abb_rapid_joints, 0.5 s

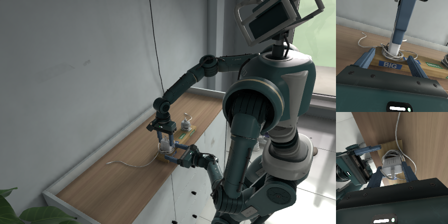R joints 89 -17 -119 55 106 -68 158, 461 123 86, 0 -3 -100, 100 1 0, 53. L joints 0 27 -58 97 -84 -58 -71, 428 123 37, 100 1 -2, 1 -100 2, 90. Torso joints 400. Base. Camera -104 895 809, 49 -71 -50, -84 -53 -8
T_ROB_R: MoveAbsJ [89.0,-17.2,-119.4,54.6,106.1,-67.5,158.3], vmax, fine, tool0;
T_ROB_R: g_MoveTo 52.6;
T_ROB_L: MoveAbsJ [-0.1,27.2,-57.7,97.4,-83.8,-58.0,-71.2], vmax, fine, tool0;
T_ROB_L: g_MoveTo 89.6;
Set_torso [400.2];
Set_base [0.0,0.0,0.0];

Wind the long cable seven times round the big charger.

T_ROB_R: g_MoveTo 43.8;
T_ROB_L: MoveAbsJ [1.4,26.5,-57.0,96.0,-82.8,-56.8,-71.3], vmax, fine, tool0;
